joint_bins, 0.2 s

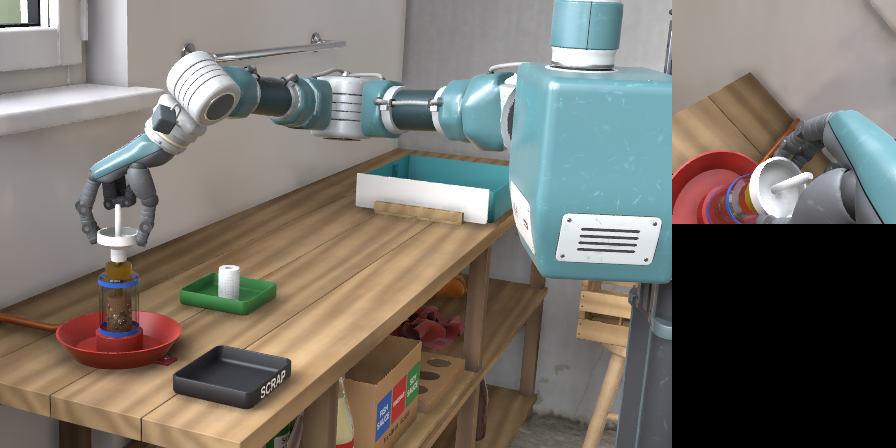R joints 81 43 -76 105 51 -84 66, 603 -121 164, 1 0 -100, 99 -12 1, 45, tips 16 18 124, 24 78 125, 5 78 125, -10 40 63, -21 39 57. Torso joints 622. Base. Camera 306 1106 502, 1 -97 -25, -100 -2 4

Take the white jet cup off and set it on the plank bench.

128 128 128 128 128 128 128 79 128 129 127 128 125 127 128 125 127 128 128 127 128 128 127 128 128 128 128
